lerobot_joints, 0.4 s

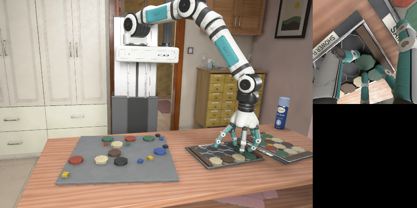R joints -38 73 67 0 40 25, 562 398 30, 0 0 -100, 97 23 0, 50, tips 0 -32 147, 96 -31 141, 20 27 147, -19 27 147, -95 -31 142. Torso joints 861. Base. Camera 1347 -52 412, -96 13 -26, 13 99 4
{"j1.pos": -38.4, "j2.pos": 72.8, "j3.pos": 67.4, "j4.pos": 0.0, "j5.pos": 39.7, "j6.pos": 25.1, "grip.pos": 31, "thumb_x.pos": 0.0, "thumb_y.pos": -31.6, "thumb_z.pos": 147.1, "index_x.pos": 96.1, "index_y.pos": -31.3, "index_z.pos": 141.4, "middle_x.pos": 19.9, "middle_y.pos": 27.0, "middle_z.pos": 147.0, "ring_x.pos": -19.4, "ring_y.pos": 27.0, "ring_z.pos": 147.1, "little_x.pos": -95.3, "little_y.pos": -30.9, "little_z.pos": 141.6, "t1.pos": 860.9, "forward.pos": 0.0, "left.pos": 0.0, "turn_left.pos": 0.0}

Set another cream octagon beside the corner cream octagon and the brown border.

{"j1.pos": -35.2, "j2.pos": 63.7, "j3.pos": 80.4, "j4.pos": 0.0, "j5.pos": 35.9, "j6.pos": 24.0, "grip.pos": 35, "thumb_x.pos": 0.0, "thumb_y.pos": -35.5, "thumb_z.pos": 147.1, "index_x.pos": 110.8, "index_y.pos": -35.9, "index_z.pos": 131.2, "middle_x.pos": 20.8, "middle_y.pos": 28.9, "middle_z.pos": 147.0, "ring_x.pos": -20.4, "ring_y.pos": 28.1, "ring_z.pos": 147.1, "little_x.pos": -110.3, "little_y.pos": -35.8, "little_z.pos": 131.3, "t1.pos": 860.9, "forward.pos": 0.0, "left.pos": 0.0, "turn_left.pos": 0.0}
